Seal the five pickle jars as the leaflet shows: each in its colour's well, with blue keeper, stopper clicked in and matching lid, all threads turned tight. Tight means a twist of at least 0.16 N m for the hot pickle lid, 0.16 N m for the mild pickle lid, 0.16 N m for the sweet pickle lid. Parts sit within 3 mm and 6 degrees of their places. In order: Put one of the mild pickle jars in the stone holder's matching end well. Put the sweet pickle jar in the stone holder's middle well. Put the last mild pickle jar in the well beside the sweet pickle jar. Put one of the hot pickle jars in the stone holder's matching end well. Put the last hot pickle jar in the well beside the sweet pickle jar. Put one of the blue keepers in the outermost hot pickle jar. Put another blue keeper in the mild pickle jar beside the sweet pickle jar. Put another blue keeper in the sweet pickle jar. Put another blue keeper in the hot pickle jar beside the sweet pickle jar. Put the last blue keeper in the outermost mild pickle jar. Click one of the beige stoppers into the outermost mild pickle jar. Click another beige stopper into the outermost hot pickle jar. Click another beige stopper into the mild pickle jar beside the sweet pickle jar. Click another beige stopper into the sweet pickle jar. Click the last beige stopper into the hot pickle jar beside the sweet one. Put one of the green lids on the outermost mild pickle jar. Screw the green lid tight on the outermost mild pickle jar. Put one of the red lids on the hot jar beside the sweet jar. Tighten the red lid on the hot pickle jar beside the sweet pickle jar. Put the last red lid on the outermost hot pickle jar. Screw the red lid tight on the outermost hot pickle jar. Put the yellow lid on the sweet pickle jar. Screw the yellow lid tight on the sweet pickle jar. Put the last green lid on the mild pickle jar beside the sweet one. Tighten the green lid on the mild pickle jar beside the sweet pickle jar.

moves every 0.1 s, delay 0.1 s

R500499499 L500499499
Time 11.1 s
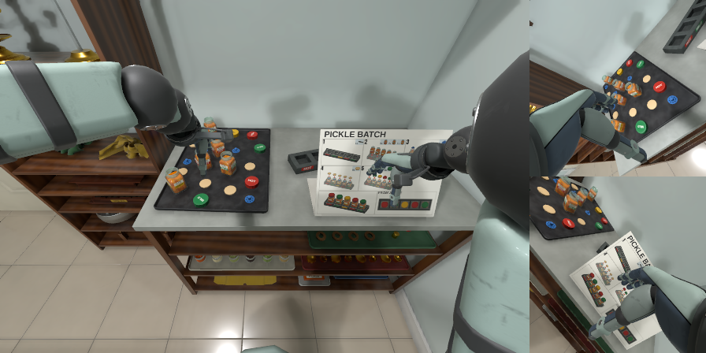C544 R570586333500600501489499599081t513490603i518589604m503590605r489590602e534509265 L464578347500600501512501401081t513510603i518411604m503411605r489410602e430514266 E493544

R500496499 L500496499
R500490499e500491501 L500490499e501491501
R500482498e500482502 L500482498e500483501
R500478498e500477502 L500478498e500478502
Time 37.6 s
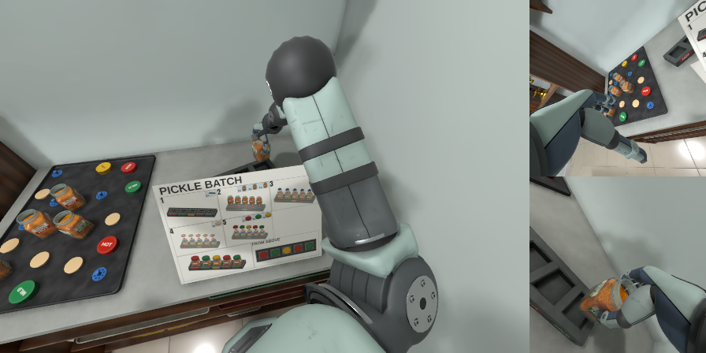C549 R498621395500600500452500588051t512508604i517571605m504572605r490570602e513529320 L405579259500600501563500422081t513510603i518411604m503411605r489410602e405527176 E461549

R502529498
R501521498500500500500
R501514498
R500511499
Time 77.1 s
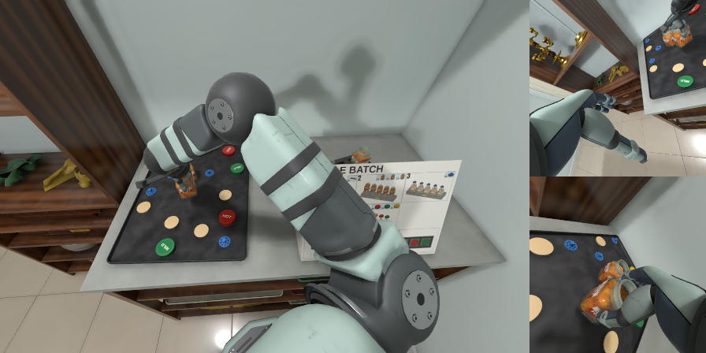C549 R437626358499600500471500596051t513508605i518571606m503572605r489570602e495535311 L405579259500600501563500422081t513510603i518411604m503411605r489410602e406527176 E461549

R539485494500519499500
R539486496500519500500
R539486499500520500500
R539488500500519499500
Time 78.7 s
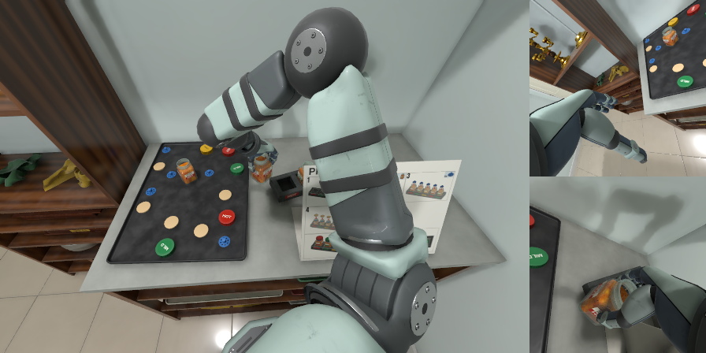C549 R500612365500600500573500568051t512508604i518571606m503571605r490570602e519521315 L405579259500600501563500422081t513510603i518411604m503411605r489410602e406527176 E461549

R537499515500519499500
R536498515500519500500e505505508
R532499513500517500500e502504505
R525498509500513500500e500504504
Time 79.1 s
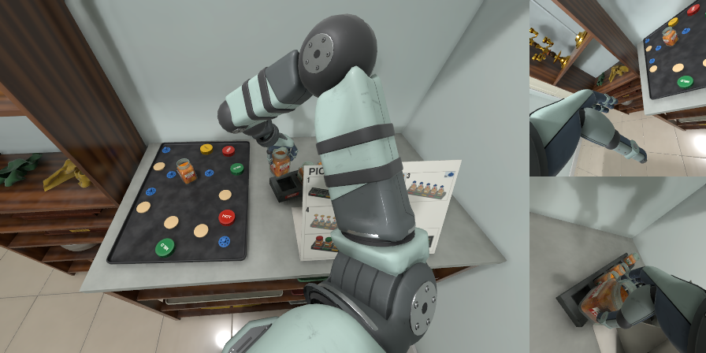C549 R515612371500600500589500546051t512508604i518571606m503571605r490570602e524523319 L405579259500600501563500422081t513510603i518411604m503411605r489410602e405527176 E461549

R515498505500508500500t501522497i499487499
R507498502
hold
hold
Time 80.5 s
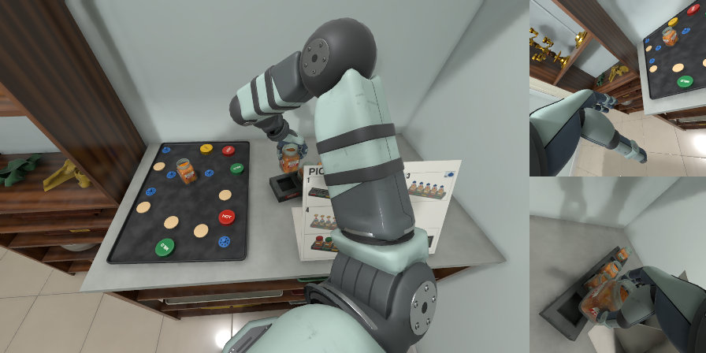C549 R522612374500600500594500534051t513508604i518571606m503571605r490570602e524524320 L405579259500600501563500422081t513510603i518411604m503411605r489410602e405527176 E461549

R501535501
R500539502
R500536502
R501528500
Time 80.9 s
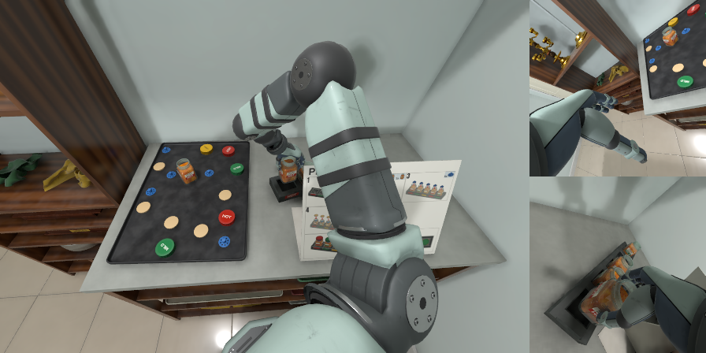C549 R522628375500600500594500534051t513508604i518571606m503571605r490570602e522532326 L405579259500600500563500422081t513510603i518411604m503411605r489410602e405527176 E461549

R501519499
R501513498
R500511498
R500511499
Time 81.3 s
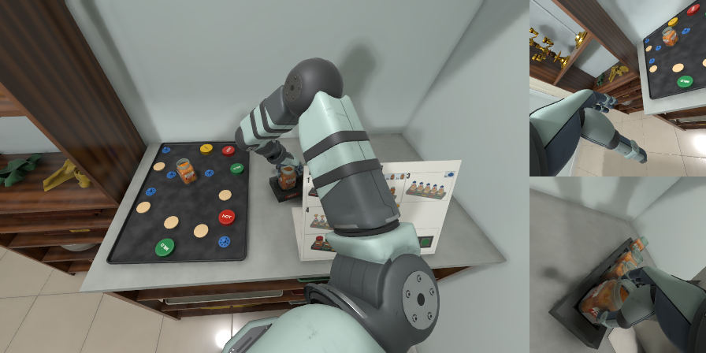C549 R522636375500600500594500534051t513508604i518571606m503571605r490570602e520538329 L405579259500600501563500422081t513510603i518411604m503411605r489410602e405527176 E461549

R500512499
R500511499
R500506499
hold
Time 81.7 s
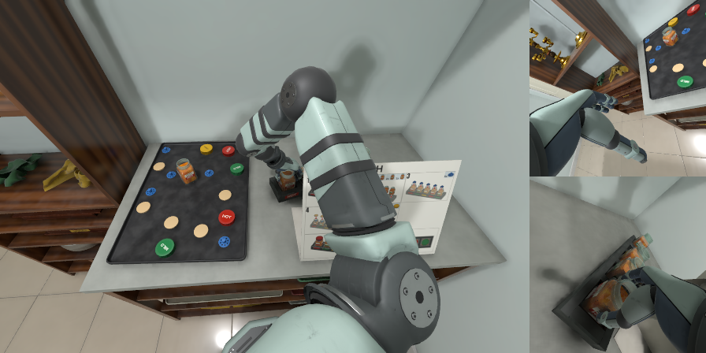C549 R522641375500600500594500534051t513508604i518571606m503571605r490570602e519541331 L405579259500600501563500422081t513510603i518411604m503411605r489410602e405527176 E461549

Rt502523497m501494499r500496500
hold
Rt501517498i500490499m500496499r500497500
R500499499t500506500i500497500m500498500r500499500
R500498499t500499500i499500500m499500500r501500500
Ri500501500r500501500
R500498499t500499500m500501500
R500497499t500499500i500501500r500501500
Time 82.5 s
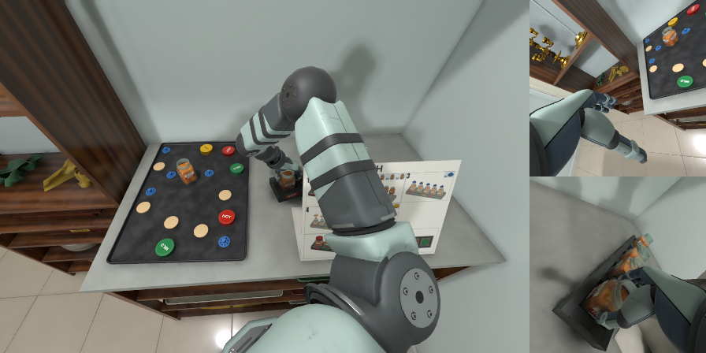C549 R522641375500600500594500534054t513506605i517573605m503573605r490571602e519541331 L405579259500600500563500422081t513510603i518411604m503411605r489410602e405527176 E461549

R501495499t500497500i500502500m500503500r500503500
R501486499t500493500i500507500m500507500r500508500
R500476499t500494500i500507500
R497466500500498500500i500504500m500503500
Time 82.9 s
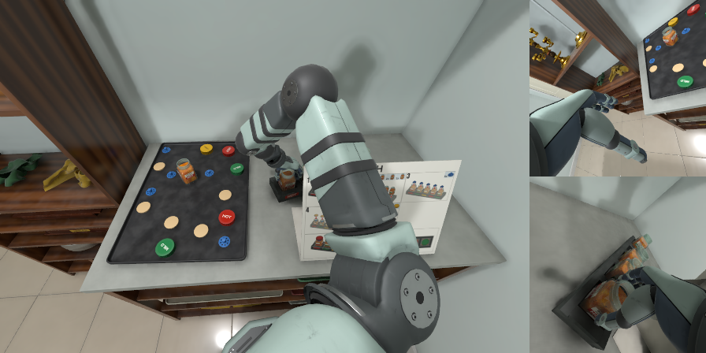C549 R522638375500600500594500534060t513503605i518576606m503576605r489575602e520540330 L405579259500600500563500422081t513510603i518411604m503411605r489410602e405527176 E461549

R493463501500494500500t500499500i500499500r500501500
R487469503500489500500m500499500
R483480505500484500500
R478489506500481500500
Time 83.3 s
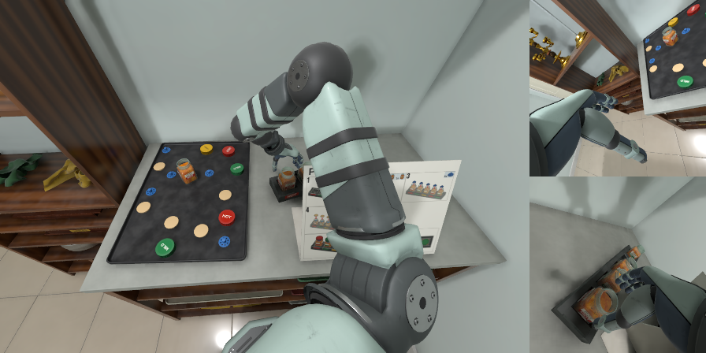C549 R518625376500600500591500542067t513499605i518579606m503580605r489579602e521531325 L405579259500600501563500422081t513510603i518411604m503411605r489410602e405527176 E461549

R476495506500481500500
R475498507501481500500
R474499507500481500500
R474499506500481500500
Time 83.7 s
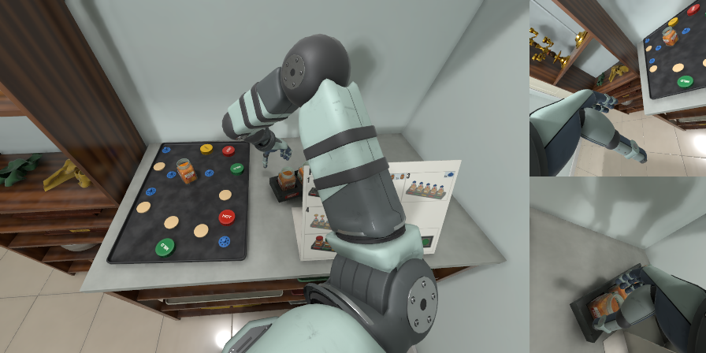C549 R509622379500600500576500565067t513500605i518579606m503579605r489579602e518529322 L405579259500600501563500422081t513510603i518411604m503411605r489410602e405527176 E461549

R475499506500481501500
R475500507500481501500
R475499507500481501500
R475500507500481500500
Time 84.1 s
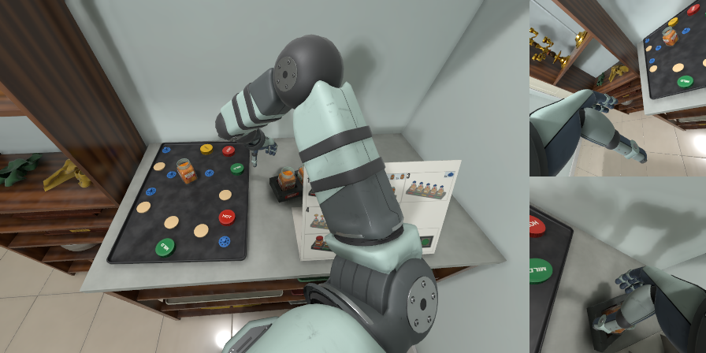C549 R498622382500600500556500583067t513500605i518579606m503579605r489579602e515529321 L405579259500600501563500422081t513510603i518411604m503411605r489410602e406527176 E461549

R475499507501481500500
R475500507501481501500
R475499507500481501500
R476500506500481500500
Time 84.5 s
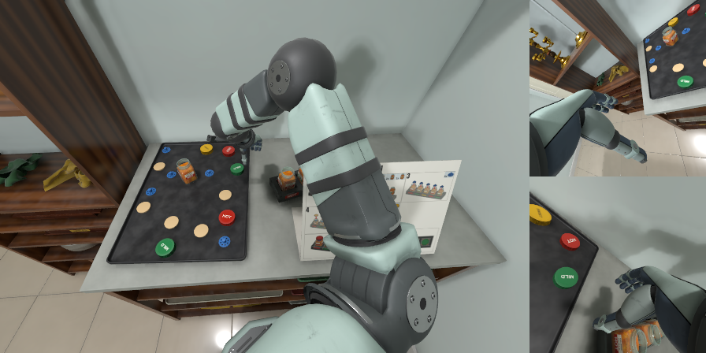C549 R486622385500600500531500595067t513500605i518579606m503579605r489579602e514529321 L405579259500600501563500422081t513510603i518411604m503411605r489410602e406527176 E461549

R475499506500481500500
R475500506500482501500
R475499507500482501500
R476499507500481501500
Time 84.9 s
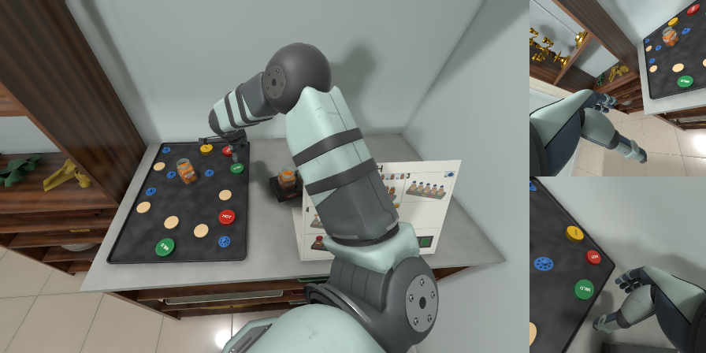C549 R476622388500600500504500600067t513500605i518579606m503579605r489579602e512531321 L405579259500600501563500422081t513510603i518411604m503411605r489410602e406527176 E461549

R476499507500481500500
R475500507500481501500
R475500507500481501500
R475499507500481501500
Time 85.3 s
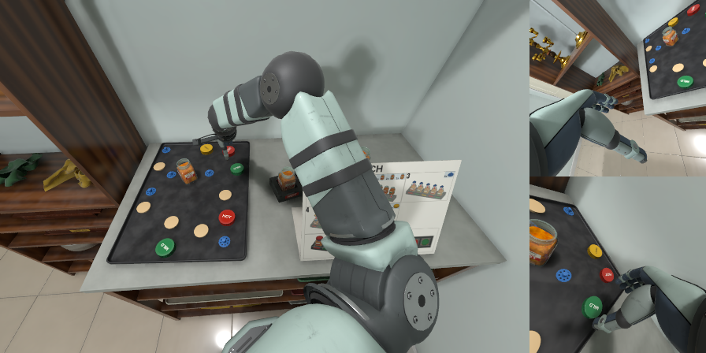C549 R465622391500600500476500597067t513500605i518579606m503579605r489579602e511534323 L405579259500600501563500422081t513510603i518411604m503411605r489410602e406527176 E461549

R476499507500481500500
R479499506500484500500
R483500504500487501500
R491499502
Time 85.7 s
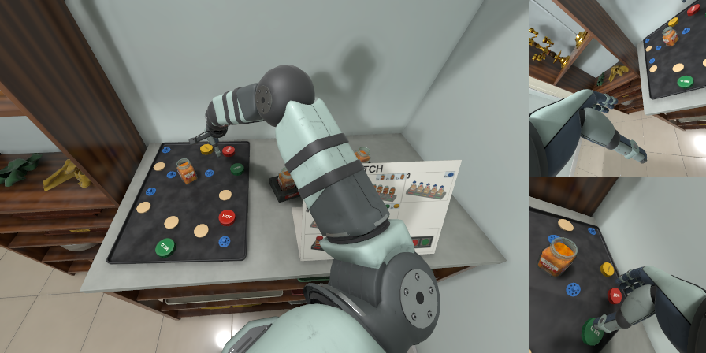C549 R455622394501600500452501588067t513500605i518579606m503579605r489579602e509539325 L405579259500600501563500422081t513510603i518411604m503411605r489410602e406527176 E461549

R498499500500497501500
R501499499
hold
B500500501
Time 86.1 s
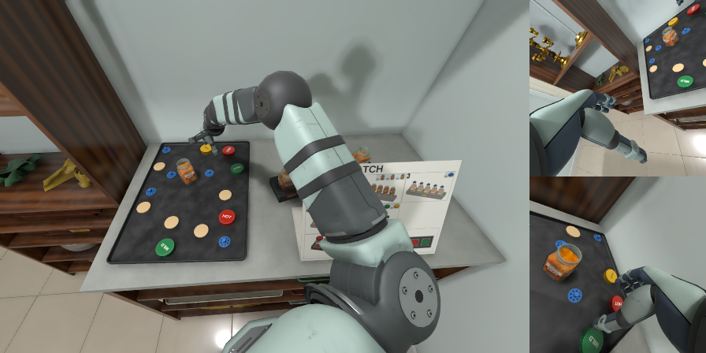C549 R452622395500600500446500584067t513500605i518579606m503579605r489579602e509541326 L405579259500600501563500422081t513510603i518411604m503411605r489410602e406527176 E461549

B502502511
B506506528
B509509542
B509510545
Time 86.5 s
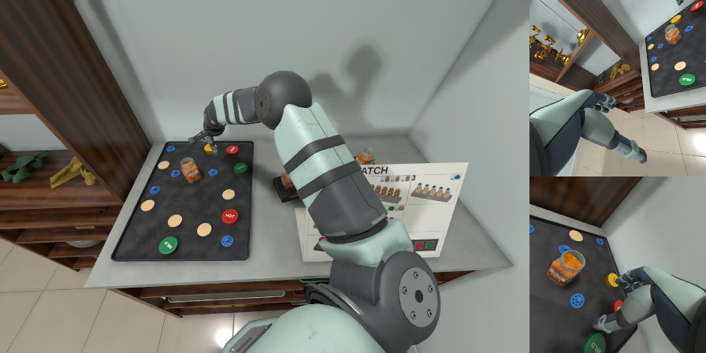C549 R452622395499600499446500584067t513500605i518579606m503579605r489579602e507541326 L405578259500600500563501422081t513510603i518411604m503411605r489410602e404527175 E461549

B507508534
B504504517
hold
hold
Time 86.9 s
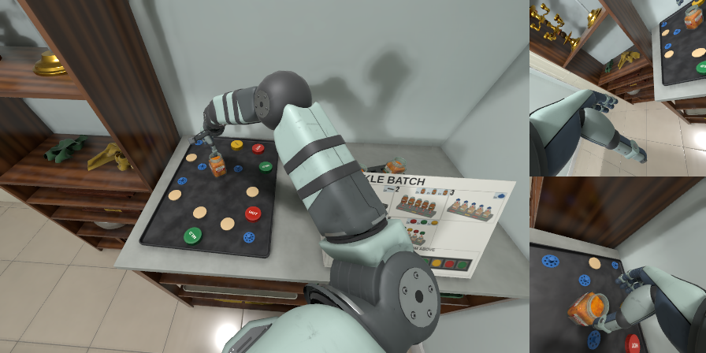C549 R453622395500600500446500584067t513500605i518579606m503579605r489579602e511541327 L406579259501600501563500422081t513510603i518411604m503411605r489410602e408527176 E461549

hold
hold
hold
hold
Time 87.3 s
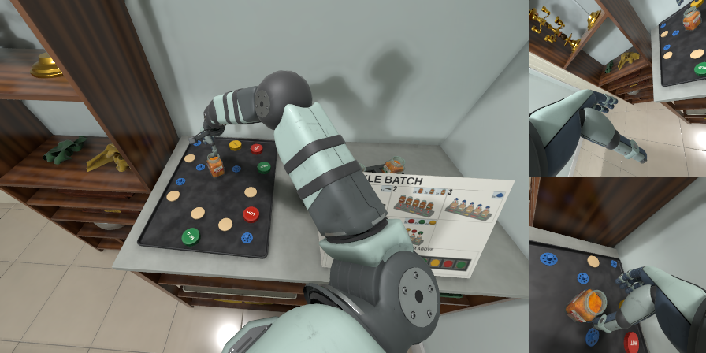C549 R452622395500600500446500584067t513500605i518579606m503579605r489579602e508541326 L405579259500600500563500422081t513510603i518411604m503411605r489410602e405527176 E461549

hold
hold
hold
R501501499t500499500i500501500m500501500r500501500
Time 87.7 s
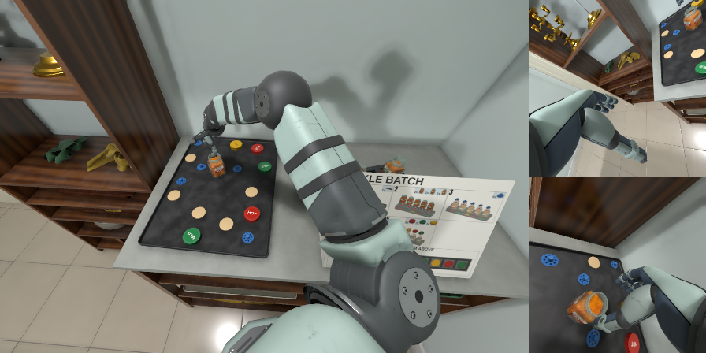C549 R452622395500600500446500584067t513500605i518579606m503579605r489579602e509541326 L405579259500600501563500422081t513510603i518411604m503411605r489410602e406527176 E461549

R499509499500501500500t500497500i500503500m500503500r500503500
R499518499
R499527500500501500500
R500532500501501500500
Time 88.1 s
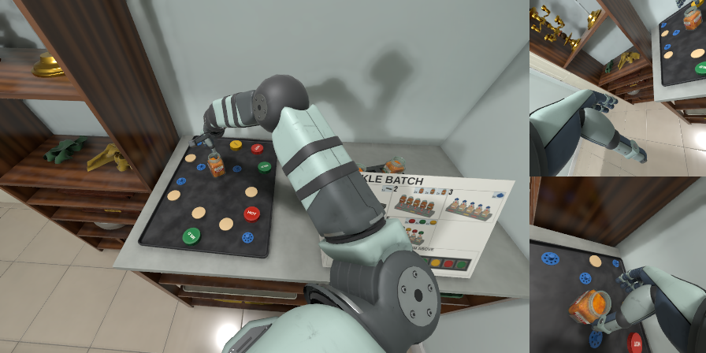C549 R452626395500600499447500585072t513497605i518581606m503581606r489581602e508543327 L405579259500600501563500422081t513510603i518411604m503411605r489410602e406527176 E461549

R501532499
R501529499
R501521499
R501514499
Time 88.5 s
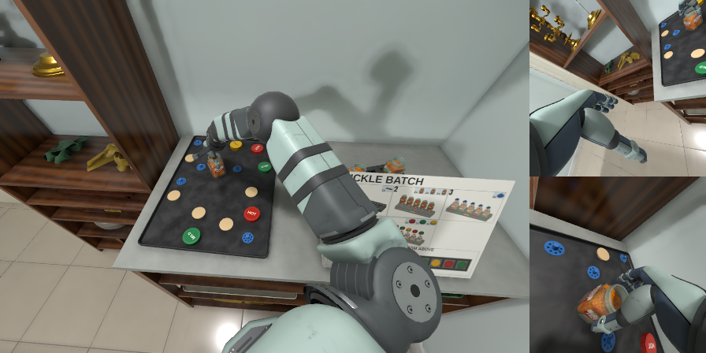C549 R451639395500600500447500585073t513497605i518582605m503582605r489582602e505551329 L405579259500600501563500422081t513510603i518411604m503411605r489410602e406527176 E461549

R501507500
hold
R501500499
hold
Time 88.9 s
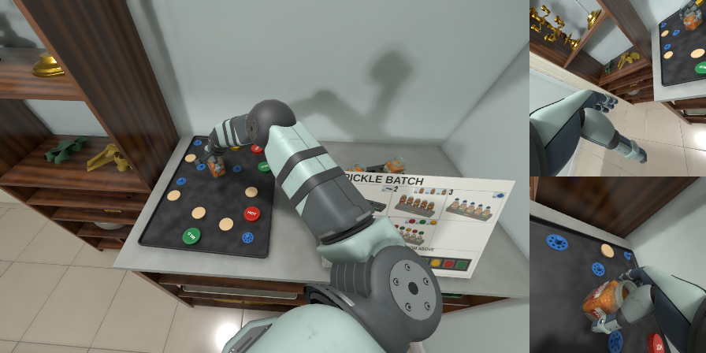C549 R451643395500600500447500585073t513497605i518582605m503582605r489582602e504554330 L405579259500600501563500422081t513510603i518411604m503411605r489410602e406527176 E461549

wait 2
Rt500503500i500497500m500497500r500497500
Rt500505500i500496500m500495500r500496500
Ri500496500r500495500
Rt500504500i500496500m500495500r500495500
Rt500504500i500496500m500495500r500495500
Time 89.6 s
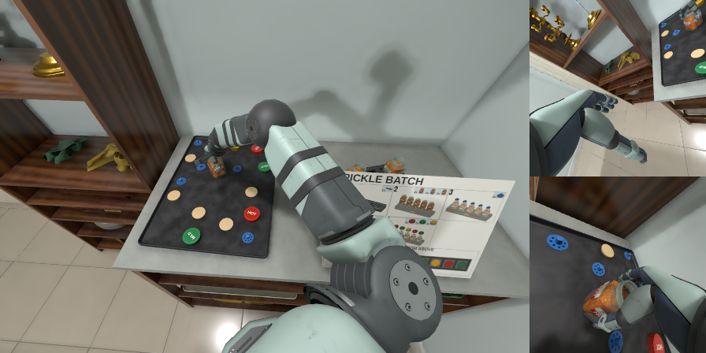C549 R451643395500600500447500585064t513501605i518577606m503577605r489577602e504554330 L405579259500600501563500422081t513510603i518411604m503411605r489410602e406527176 E461549

Rt500504500i500496500m500495500r500495500
Rt500504500i500496500m500495500r500495500
Rt500504500i500496500m500501500r500495500
Rt500504500i500496500r500495500
Rt500501500i500500499m500499500r500500499
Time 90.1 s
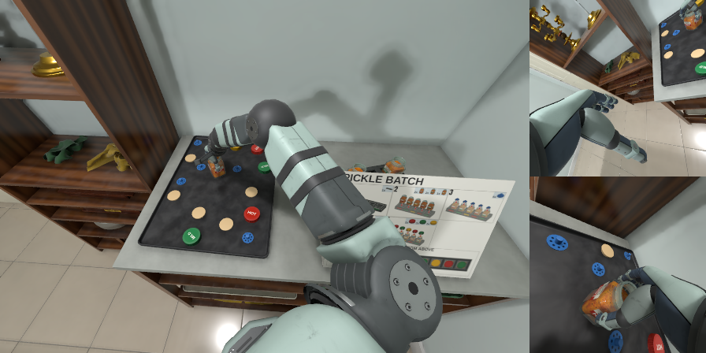C549 R451643395500600500447500585054t513506605i517572605m503573606r489571602e504554330 L405579259500600501563500422081t513510603i518411604m503411605r489410602e406527176 E461549

Rt500508500i500496500m500495500r500499500
Rt500517499i500491500m501493499r500498500
Rt501522498i500488500m501493499r500497500
Rt501521497r501496500
